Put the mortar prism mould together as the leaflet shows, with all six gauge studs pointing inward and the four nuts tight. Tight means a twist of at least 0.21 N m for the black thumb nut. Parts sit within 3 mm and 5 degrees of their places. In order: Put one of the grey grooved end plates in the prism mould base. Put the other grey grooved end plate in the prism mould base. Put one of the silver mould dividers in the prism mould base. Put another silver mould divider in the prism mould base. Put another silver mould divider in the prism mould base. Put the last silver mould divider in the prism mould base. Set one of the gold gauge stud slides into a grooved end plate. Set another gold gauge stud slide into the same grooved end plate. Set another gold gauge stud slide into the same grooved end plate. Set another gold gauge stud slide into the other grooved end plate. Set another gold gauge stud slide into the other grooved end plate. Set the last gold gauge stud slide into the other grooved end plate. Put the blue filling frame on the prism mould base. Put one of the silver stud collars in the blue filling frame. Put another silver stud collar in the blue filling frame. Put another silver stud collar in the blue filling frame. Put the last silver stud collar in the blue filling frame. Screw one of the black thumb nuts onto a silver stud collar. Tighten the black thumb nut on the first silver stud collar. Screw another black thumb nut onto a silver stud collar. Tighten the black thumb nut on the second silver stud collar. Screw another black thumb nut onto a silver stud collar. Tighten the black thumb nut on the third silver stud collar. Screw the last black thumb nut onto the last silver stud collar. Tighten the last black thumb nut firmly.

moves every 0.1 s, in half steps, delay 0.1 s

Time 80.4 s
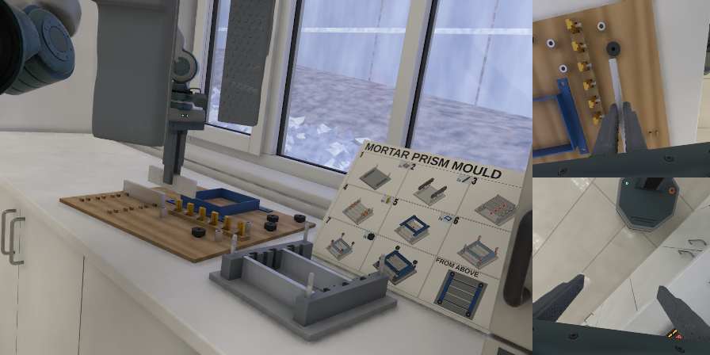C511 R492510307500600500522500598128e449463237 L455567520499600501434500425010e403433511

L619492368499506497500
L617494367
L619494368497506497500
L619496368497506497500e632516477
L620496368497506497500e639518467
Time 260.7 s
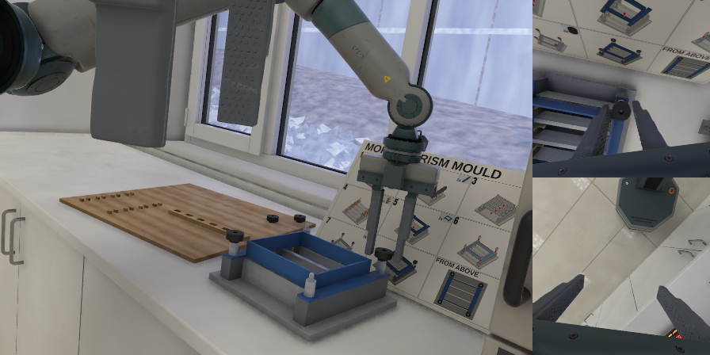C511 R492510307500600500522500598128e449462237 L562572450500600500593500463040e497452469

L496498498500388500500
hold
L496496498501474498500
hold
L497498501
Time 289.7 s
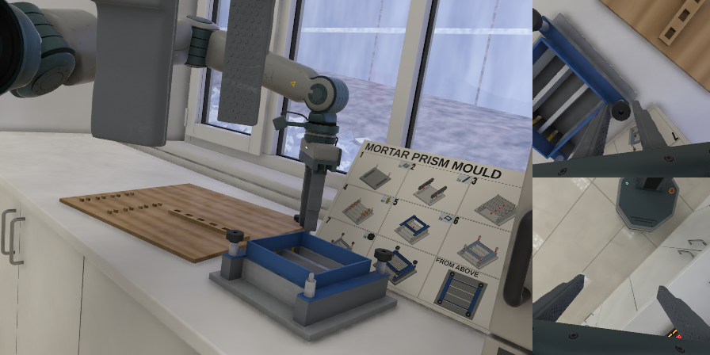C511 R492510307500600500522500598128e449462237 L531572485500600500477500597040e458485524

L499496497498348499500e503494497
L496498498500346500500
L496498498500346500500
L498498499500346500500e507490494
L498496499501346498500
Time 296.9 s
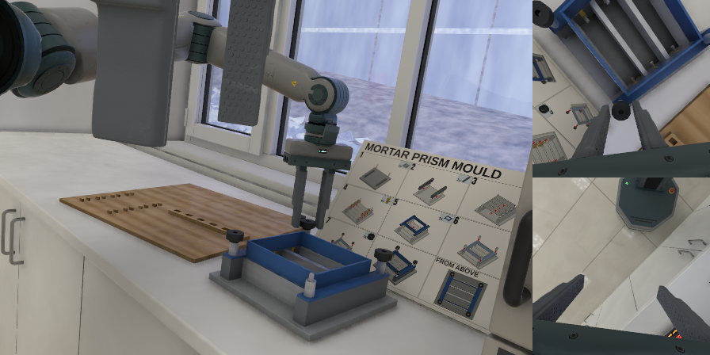C511 R492510307500600500522500598128e449462237 L531572485500600501405500468040e459482523

L498496499498346499500
L498496499498346499500e507492494
L498498499498348499500
L496498498501348498500
L496498498501346498500e504490495
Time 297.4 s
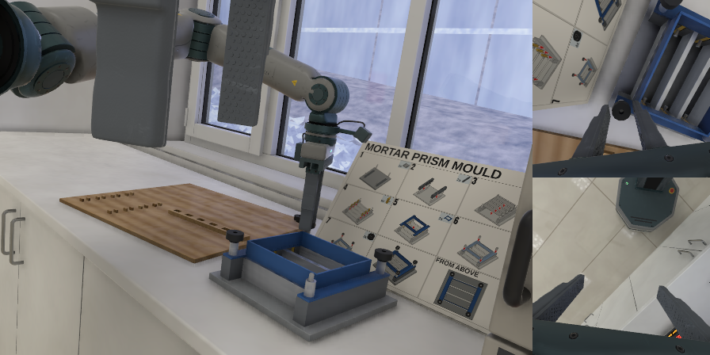C511 R492510307500600500522500598128e449462237 L531572485500600500482500402040e459481523

L496496498500346500500
L496496498500346500500
L498496499500346500500e508488493
L498498499500346500500
L498498499501346498500
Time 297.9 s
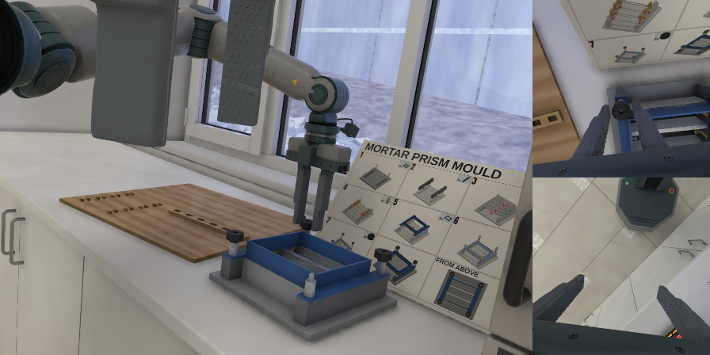C511 R492510307500600500522500598128e449462237 L531572485500600500577500436040e459479522

L498498499501350498500
L496496498501386498500
L496496498500432500500
hold
hold
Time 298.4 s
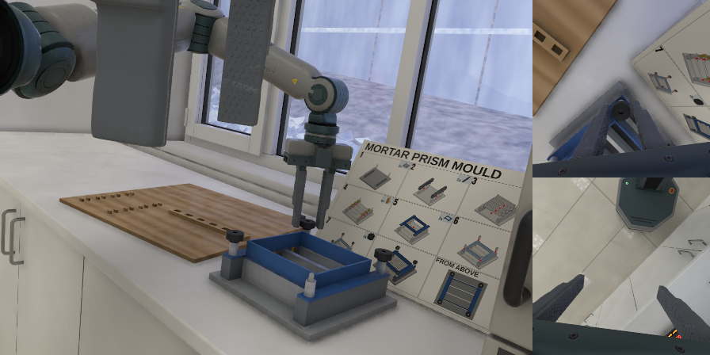C511 R492510307500600500522500598128e449462237 L531572485500600501598499520040e459476521

L496498498500498500500
hold
hold
L496496498500500500460
hold
hold
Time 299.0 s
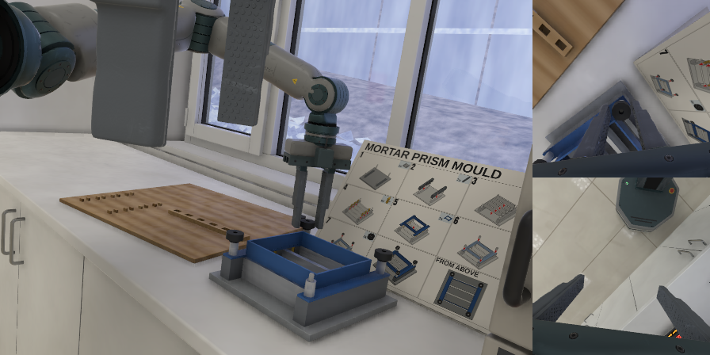C511 R492510307500600500522500598128e449462237 L531572485500600500597500524031e459476521

hold
L496498498500516500500
L496498498500558500500e504510502
L496498498500600500500
L496498498500630500500
L498498499500640500500
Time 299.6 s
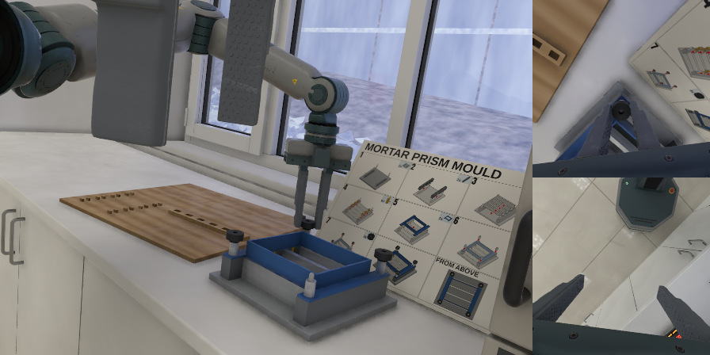C511 R492510307500600500522500598128e449462237 L531572485500600500600500500031e459477522

L498498499500644500500e501514503
L498498499500646500500
L498498499500646500500
L498498499502646501500
L498498499502646501500
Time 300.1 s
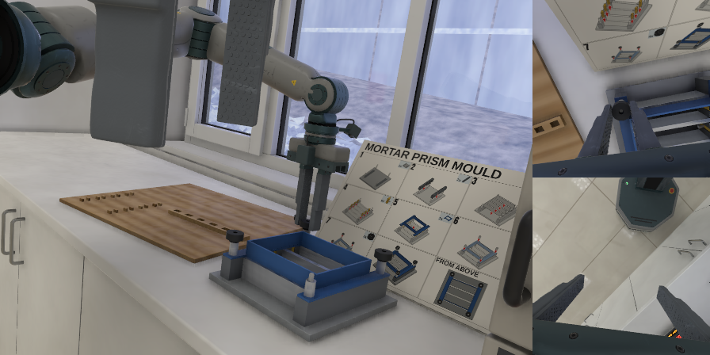C511 R492510307500600500522500598128e449462237 L531572485500600500556500417031e459480523

L498498499502646501500e504508500
L498498499502646501500
L498498499501646498500
L498498499501646498500
L498498499501646498500
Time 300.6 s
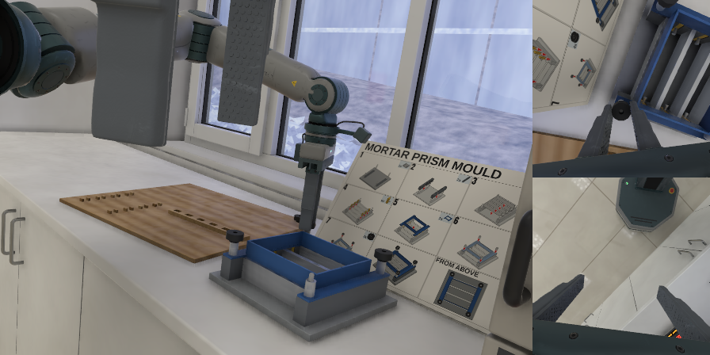C511 R492510307500600500522500598128e449462237 L531572485500600500460500409031e459482523

L498498499501646498500
L498498499501646498500e502508501
L498498499501646498500
L498498499501636498500
L498498499501614498500
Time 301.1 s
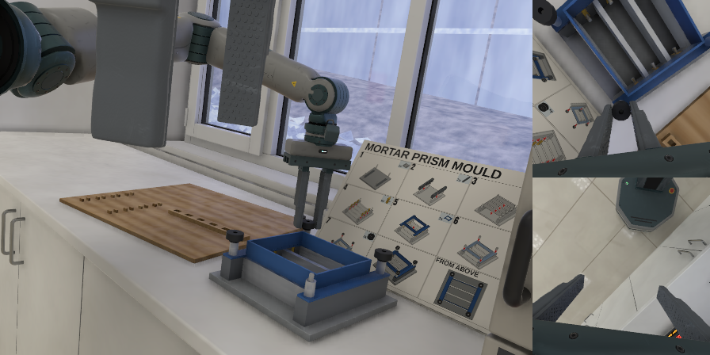C511 R492510307500600500522500598128e449462237 L531572485500600500401500485031e458483524

L498498499501590498500
L498498499501576498500
L496498498501568498500e505506498
L496498498501568498500
L496498498501562498500
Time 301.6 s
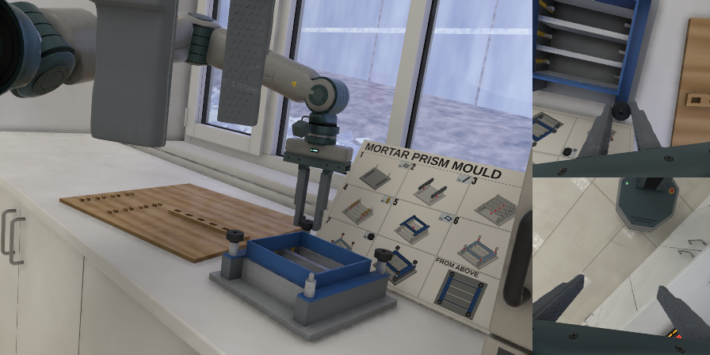C511 R492510307500600500522500598128e449462237 L531572485500600500413500550031e458483524

L496498498500550500500
L496498498500538500500
L496498498500528500500
L496498498500494500500
hold
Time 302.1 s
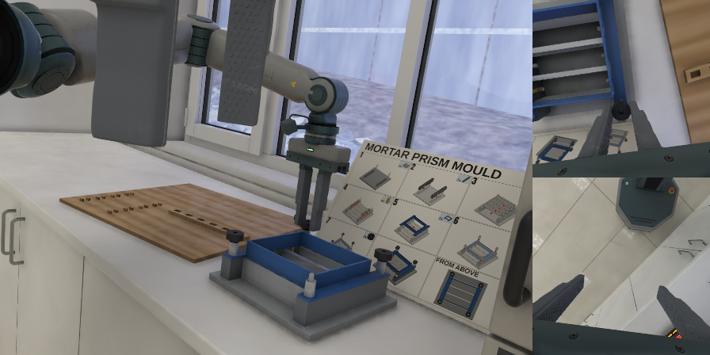C511 R492510307500600500522500598128e449462237 L531572485500600500433500575031e458484524

hold
hold
hold
L498496499500498500510
hold
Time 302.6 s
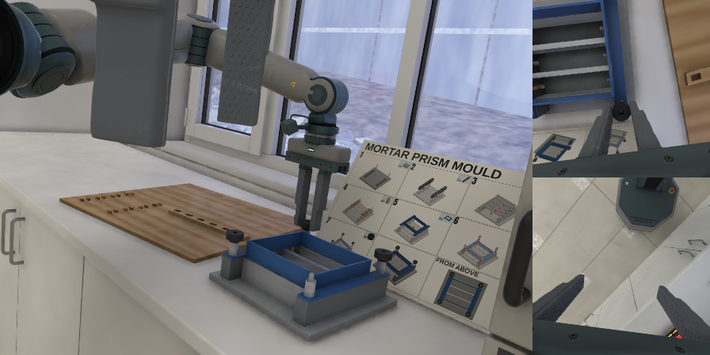C511 R492510307500600500522500598128e449462237 L531572484500600500429500571030e458484524

hold
hold
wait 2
L497480501
L498464510500496500500
L499456539500480500500
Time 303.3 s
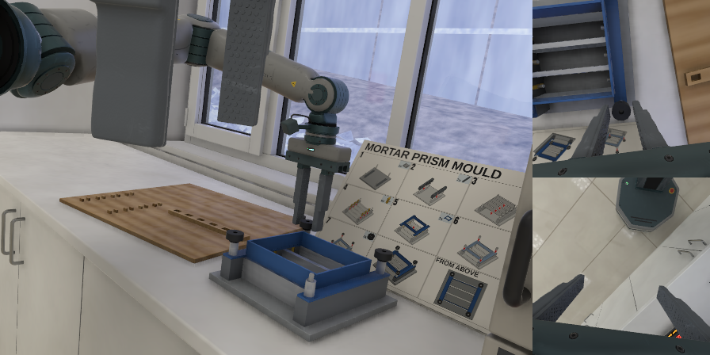C511 R492510307500600500522500598128e449462237 L531572485500600500429500570040e458484524

L501458578500458500500
L504470614501432498500
L505480637501412498503
L505490650500400500500e469542519
L506494655502396501500
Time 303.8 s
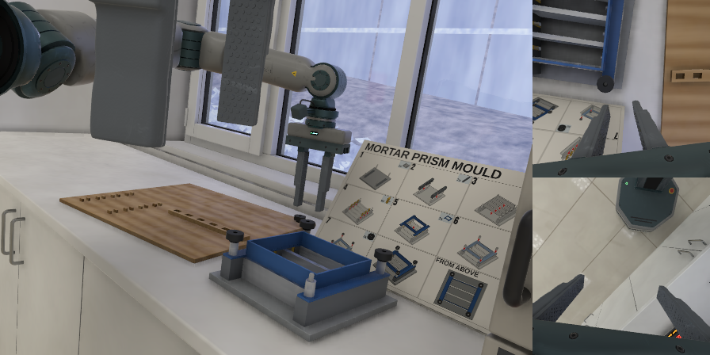C511 R492510307500600500522500598128e449462237 L532565500501600500411501546040e451488528

L505498656502394501500
L505502656502392501500
L505506656503392499500
L506512655503392499500
L506526653503394499500
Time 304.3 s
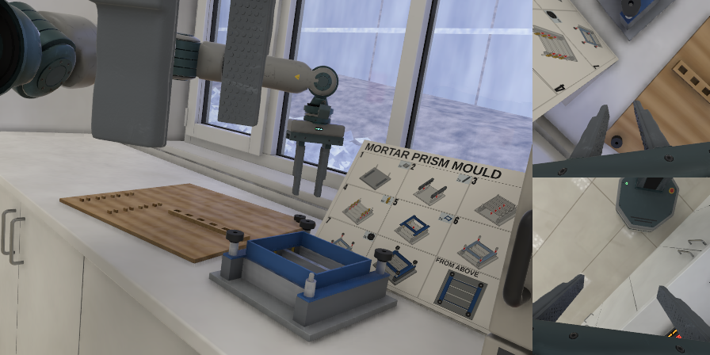C511 R492510307500600500522500598128e449462237 L534565531500600499403500475043e448493530

L507538642503396499500e561476473
L505558617504408500500e564492470
L506572587504424500500
L502570552505450498500
L501558527503472497500
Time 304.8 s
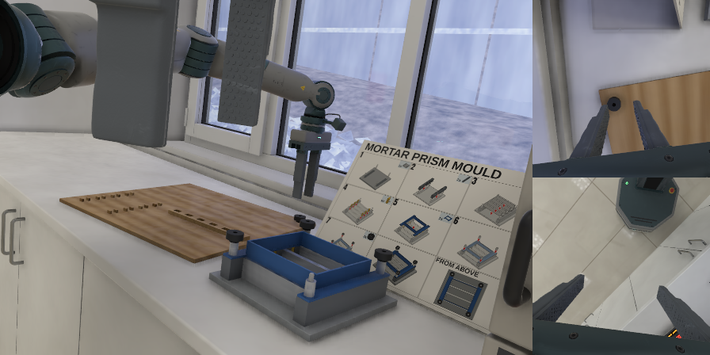C511 R492510307500600500522500598128e449463237 L535574557500600499440499420043e458490525

L500534509
hold
L499502497
hold
hold
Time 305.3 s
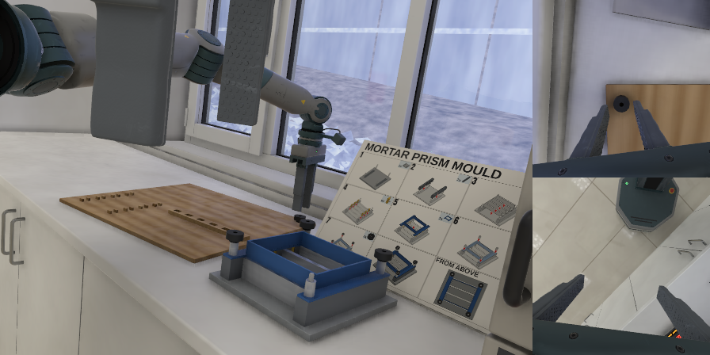C511 R492510307500600500522500598128e449462237 L536582560501600500450501413043e461492524

hold
L496508498
L497518497e523496489
L497530497e529496485
L499534497e531502486
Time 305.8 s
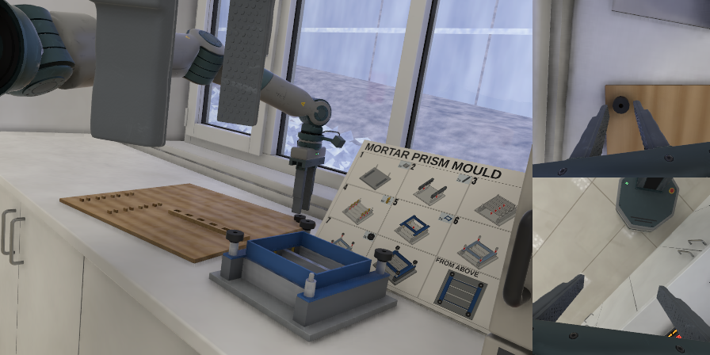C511 R492510307500600500522500598128e449463237 L536584560501600500450501413043e461492524

L496530498
L496522498500498500500
hold
hold
hold
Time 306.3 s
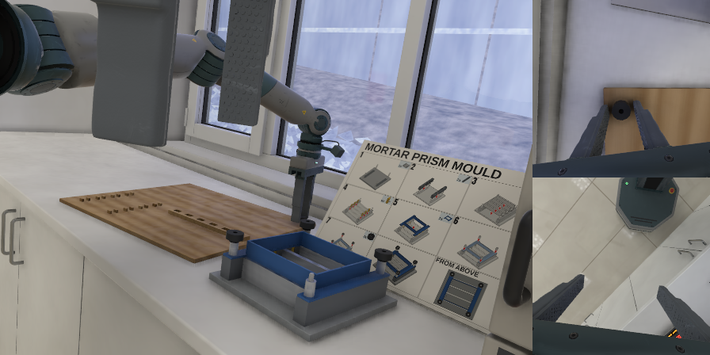C511 R492510307500600500522500598128e449462237 L536590560500600500451500413043e465493522

L496496498500500500460
L496498498500500500460
L496498498500500500469
hold
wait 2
L496480498
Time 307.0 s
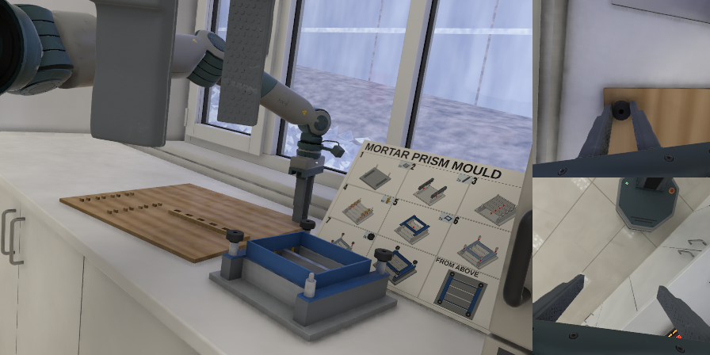C511 R492510307500600500522500598128e449462237 L536590560500600500451500413030e465493522

L495460496500498500500
L495430487500488500500
L495406473500478500500
L491398443500464500500e449478525
L489400414500452500500e437496531
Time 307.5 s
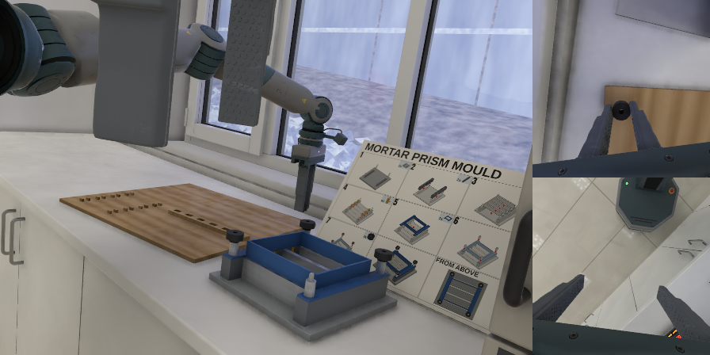C511 R492510307500600500522500598128e449462237 L536580558501600500457501410030e461489523

L487416381500444500500
L489432358500438500500
L487450342500436500500
L484464334499436502500
L482474329497436501500
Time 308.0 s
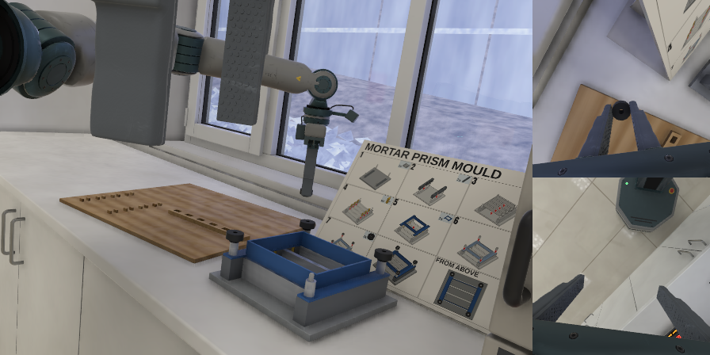C511 R492510307500600500522500598128e449462237 L535566534501600501495501400030e449490529

L482480329497436501500e513472491
L483486327496434500500
L483490327496434500500
L483492327496434500500
L483494327497436501500
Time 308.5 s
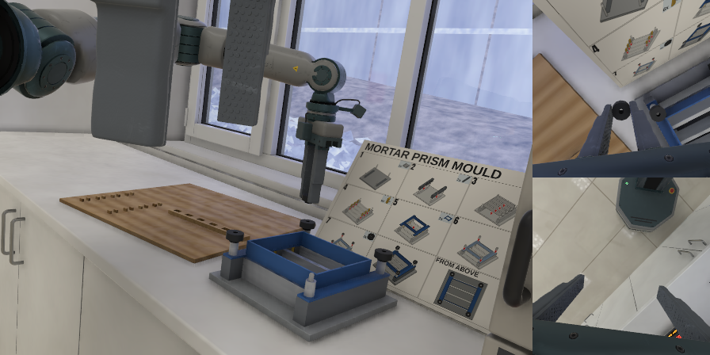C511 R492510307500600500522500598128e449462237 L533562500501600501539501408030e451484527

L482496324497436501500e568418443
L484496325497436501500e578418431
L484498325497434501500e586422419
L484500325497434501500e589422409
L484502325497434501500e592426397
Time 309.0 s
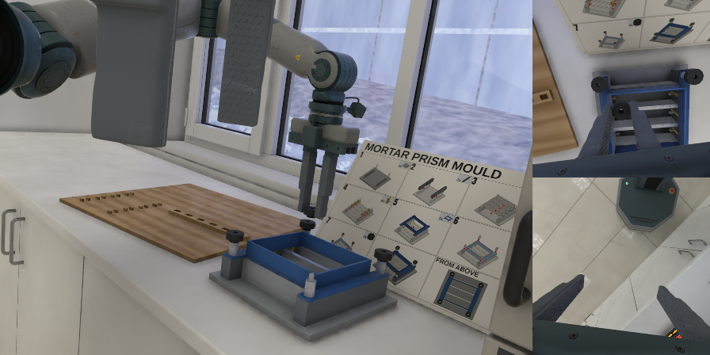C511 R492510307500600500522500598128e449462237 L530561467500600502575501434030e464468516

L482504324496434498500e593432384
L484506325496436498500e592446382
L482510329497438501500e592460377
L485514346497446501500
L487518366497456501500
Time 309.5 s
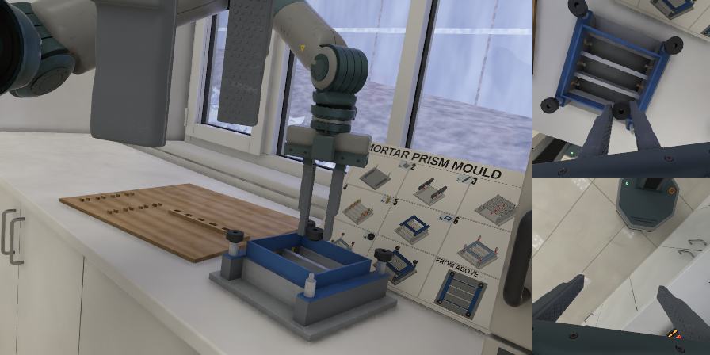C511 R492510307500600500522500598128e449462237 L528562434501600502596500472030e481454495

L489524400497470501500
L492528437
L493524468
hold
hold
